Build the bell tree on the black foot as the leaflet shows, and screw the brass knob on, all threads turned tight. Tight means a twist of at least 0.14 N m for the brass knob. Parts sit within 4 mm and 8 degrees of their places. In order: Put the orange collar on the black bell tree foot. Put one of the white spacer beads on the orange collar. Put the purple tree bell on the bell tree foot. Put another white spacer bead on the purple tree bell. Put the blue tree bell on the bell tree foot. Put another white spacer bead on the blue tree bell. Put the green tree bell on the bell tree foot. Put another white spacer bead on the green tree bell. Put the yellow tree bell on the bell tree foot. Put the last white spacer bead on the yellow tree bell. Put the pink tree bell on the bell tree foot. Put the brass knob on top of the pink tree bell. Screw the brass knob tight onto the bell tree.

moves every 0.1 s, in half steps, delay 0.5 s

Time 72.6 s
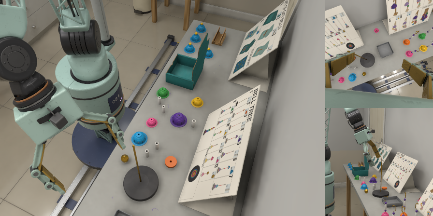C552 R452659322535589472422511439176e417505434

hold
R500494500
R500482500e500482500
R500464500e500464500
R500450500e499452502
R500446500e500452504
R500450500e501454503
R500454500e500456500
R500462500e500458496
R500474500e501464489
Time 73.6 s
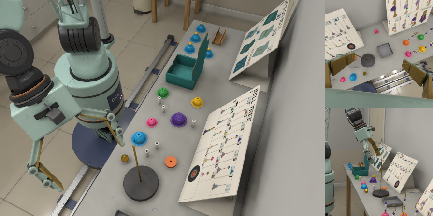C552 R452652322535589471422511439176e417499435

hold
hold
hold
hold
hold
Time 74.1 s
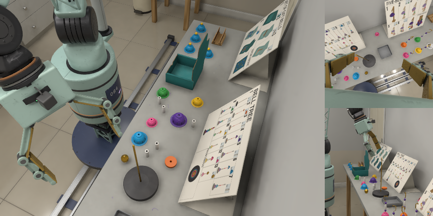C552 R452641322535589471422511439176e417488435

B500502500
R500500500 B500507500
B500514500
B500522500
B500531500
B500538500
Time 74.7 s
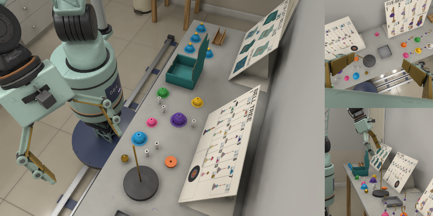C552 R452641322535589472422511439176e417488434

B500545501
B500550501
B501556501
B501561500
B500565500
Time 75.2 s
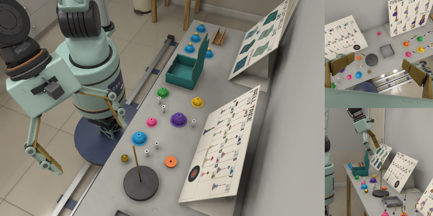C552 R456641331535589472422512439176e422488445

B500567500
B500569501
B500571501
B501572501
B501572500
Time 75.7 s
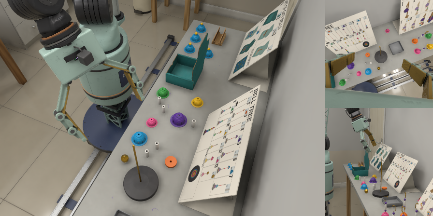C552 R468641357535589472422512439176e434488472

B500571500
B500568500
B501565501
B501560501
B500556501
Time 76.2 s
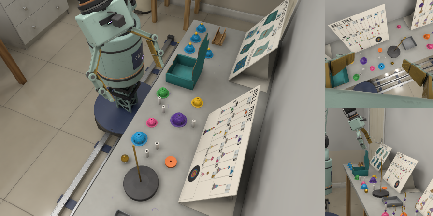C552 R483641389535589472422511438176e449488505

B500550500
B501545500
B501538500
B500530501
B500523500
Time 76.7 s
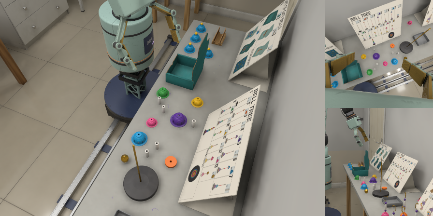C552 R497641420535589472422511438176e463487535

B500515500
B500507500
hold
hold
hold
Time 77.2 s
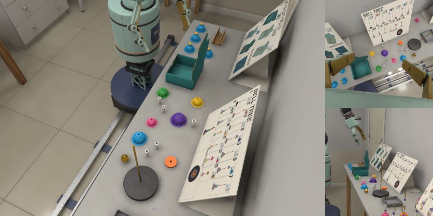C552 R505641438535589471422511438176e470487551

hold
hold
R499508490498500499460
R499518477498500499460
R500536454496502500460
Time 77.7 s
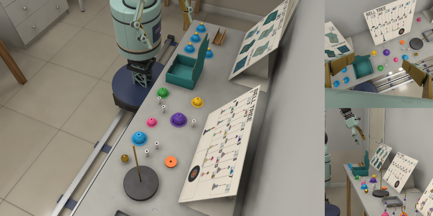C552 R506641441535589472422511438176e471487553

R499550436494502499460
R498562421492502498460
R497568411490502497460
R498570409488504498460
R497572407488504498473
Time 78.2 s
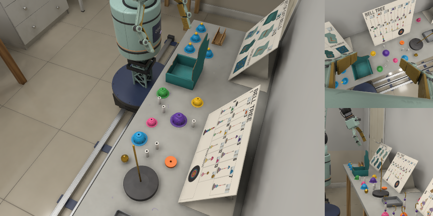C552 R506645436536589471422511438148e471489547

R498570409488504498500
R497568407485504498500
R499568408485504498500
R497566407485504498500
R497568407488504498500
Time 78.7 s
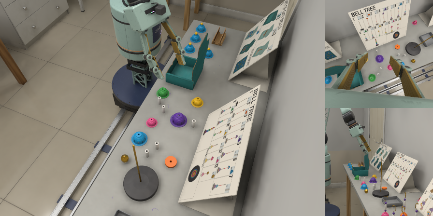C552 R506662415537586465421509439077e472499520

R497568407488504498500
R497568407486504497500
R498564409486504497500
R497558416488504498500
R498550426488504498500
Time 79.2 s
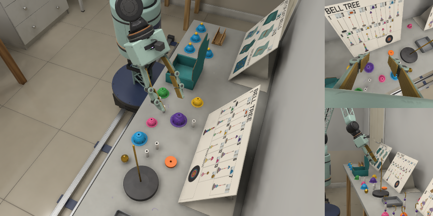C552 R505682389538582457420505440077e472513494

R500540443489504499500
R500528459491504500500
R500516470
R499512481496502500500
R499508486496502500500
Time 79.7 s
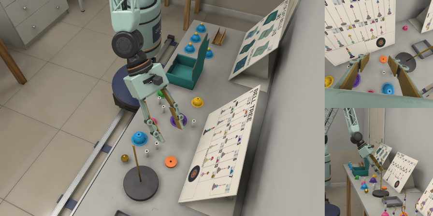C552 R505697370539578451420502441077e471530473

R499506490
R499504493
R500502496
hold
hold
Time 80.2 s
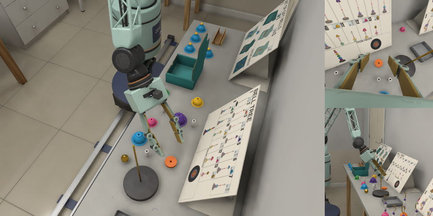C552 R504702363538576447419501442077e471537468

hold
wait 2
R502512497500500500485
R503526495
R506552490
R507568488
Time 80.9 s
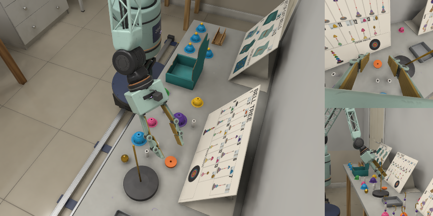C552 R504703362538575446418500442077e471537467

R507574488
R505566491
R502546497
R501532498
R500518500
hold
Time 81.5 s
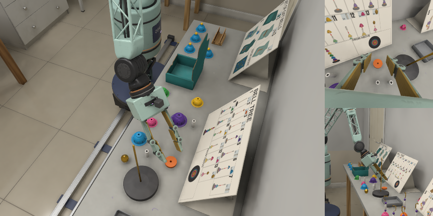C552 R506714359538576447419500442062e472547459

R500504500
hold
hold
hold
R500500500500500500468
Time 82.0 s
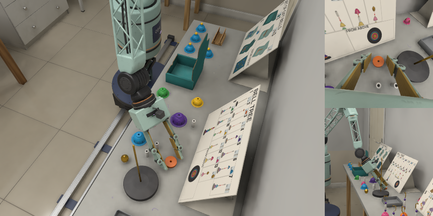C552 R506724359538575447418500442062e473553454

hold
hold
hold
hold
hold
R500498500
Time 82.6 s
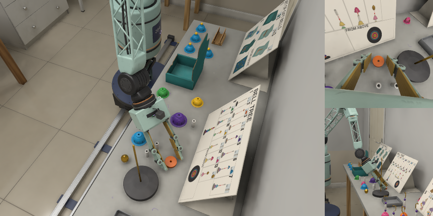C552 R506724359538575446418500442059e473553454

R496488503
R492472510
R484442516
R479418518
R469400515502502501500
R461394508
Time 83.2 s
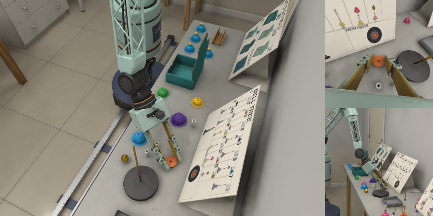C552 R506724359538575446418500442046e473553455

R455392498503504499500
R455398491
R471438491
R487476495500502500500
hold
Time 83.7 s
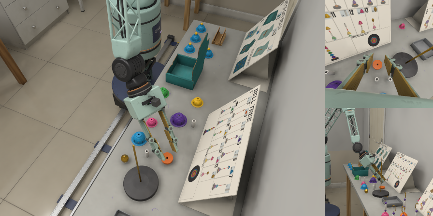C552 R501705362537575445418499443041e469537467

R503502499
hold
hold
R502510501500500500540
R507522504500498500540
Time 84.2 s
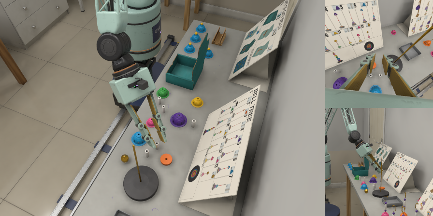C552 R493689361536575445416500445030e465529475

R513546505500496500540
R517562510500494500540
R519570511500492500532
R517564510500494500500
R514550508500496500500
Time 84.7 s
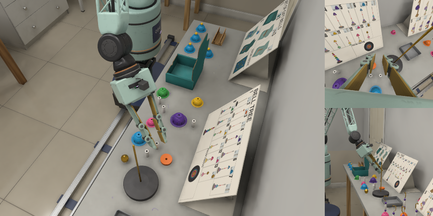C552 R494690361536575445416500445030e466530474

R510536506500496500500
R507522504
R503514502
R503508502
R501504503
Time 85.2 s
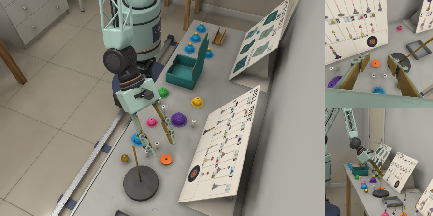C552 R498705363539575447419500441073e467539465

hold
R500502500
hold
hold
R504512497500500500490
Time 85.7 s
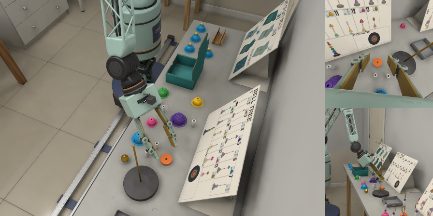C552 R499710364539575447420500440073e467542463

R507526492
R510548487
R510556487
R507552492500500500500
R504536497
R500520500
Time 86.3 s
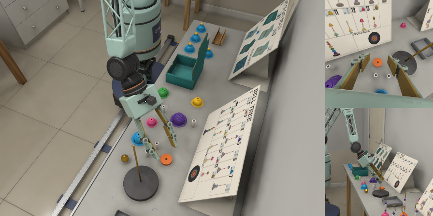C552 R500713363539576448420500440071e467544461

R500512500
hold
hold
hold
R500500500500500500468
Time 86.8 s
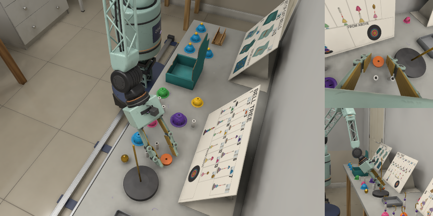C552 R502723361540576448420500439063e468552455

hold
hold
hold
hold
hold
R499494502
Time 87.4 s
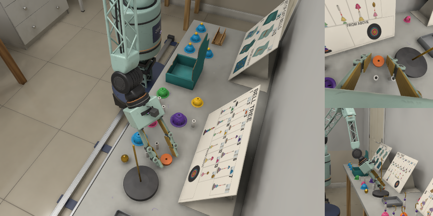C552 R502724361540576448420500440052e468553455

R494482506
R489458512
R482430515
R474408513
R467396509503502499500
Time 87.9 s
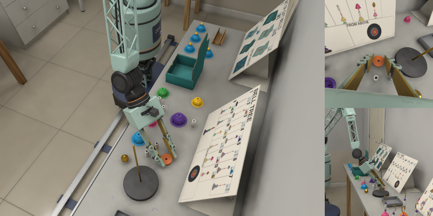C552 R502724361540576448420500440044e468552455

R462392499503504499500
R460390489502506501500
R458392477502506501500
R457394469500506500500
R454396463500508500500
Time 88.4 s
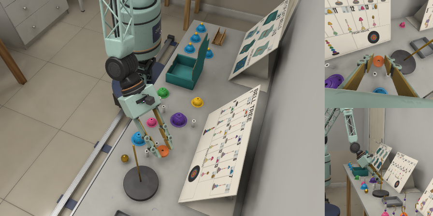C552 R496706365539575447420500440045e465538466

R454394463500508500500
R456396464498508499500
R458400465498508499500
R461410467497508501500
R470426472499508502500
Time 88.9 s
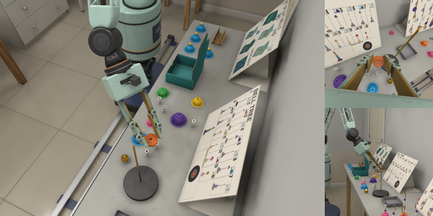C552 R484676358536576446416501446045e461524481

R477444480
R483458486498504499500
R486470488
R490478492498502499500
R494486494
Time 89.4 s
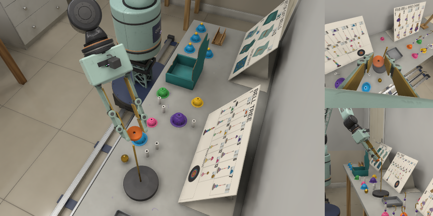C552 R475655351533576444413500450045e458517490

R497488496
R497492496
R497496496
R498496499
R500498500500502500500
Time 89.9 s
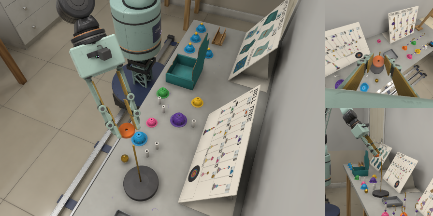C552 R472647349532576443412501452045e457515493

hold
R500500500
hold
hold
hold
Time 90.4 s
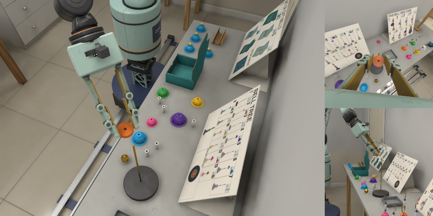C552 R472646348531576443412501452045e457515493

hold
R503500495
R507502488
R514504476
R519504467
R522502464
R520502468
R516502475
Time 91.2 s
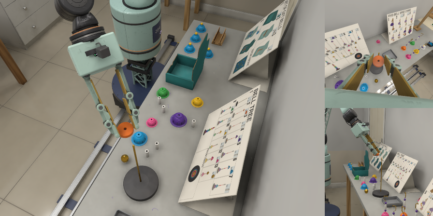C552 R472646347531576443412501453045e458515492

R510500483
R506500490
hold
R501504498
R500506500
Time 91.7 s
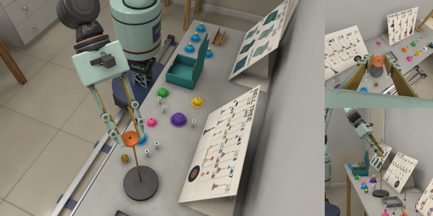C552 R476647340531576443412501453045e460519486

R498508499
R498508499
R500510500
R500512500
hold
